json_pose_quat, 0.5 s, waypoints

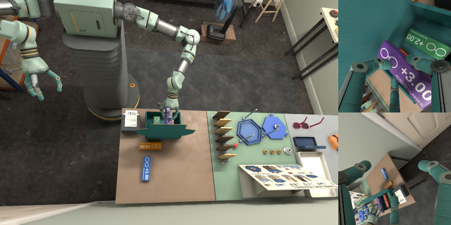R 545 -117 490, 68 18 -71, -68 -18 -71, 100, tips 0 -58 146, 50 29 147, -50 29 146. L 527 470 162, 64 -4 -77, -44 -84 -32, 38, tips 0 33 146, 12 -7 140, -29 -17 147. Base. Camera 952 294 1304, -37 14 -92, 3 99 14
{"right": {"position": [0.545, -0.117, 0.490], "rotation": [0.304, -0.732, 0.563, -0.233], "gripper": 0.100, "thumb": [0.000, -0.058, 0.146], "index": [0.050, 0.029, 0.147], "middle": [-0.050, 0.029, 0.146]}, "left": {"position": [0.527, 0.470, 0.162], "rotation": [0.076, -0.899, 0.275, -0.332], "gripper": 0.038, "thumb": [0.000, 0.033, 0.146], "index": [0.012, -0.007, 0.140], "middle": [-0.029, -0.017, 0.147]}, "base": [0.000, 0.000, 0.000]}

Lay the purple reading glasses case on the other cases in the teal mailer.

{"right": {"position": [0.545, -0.118, 0.490], "index": [0.050, 0.029, 0.146], "middle": [-0.051, 0.029, 0.146]}, "left": {"position": [0.536, 0.473, 0.136], "rotation": [0.089, -0.908, 0.241, -0.332], "gripper": 0.023, "thumb": [0.000, 0.020, 0.143], "middle": [-0.015, 0.000, 0.140]}}
